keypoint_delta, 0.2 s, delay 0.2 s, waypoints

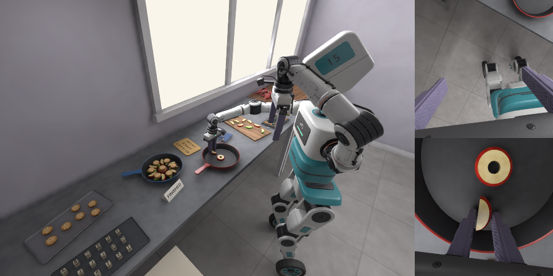R 34 837 1039, -1 100 0, -68 -1 -73, 27. L 281 424 684, 0 100 0, 13 0 99, 128. Base. Camera 1718, 0 57 82, 100 0 0

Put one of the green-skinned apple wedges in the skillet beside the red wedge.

R516452511508499507494499492 L500500500 B500500500
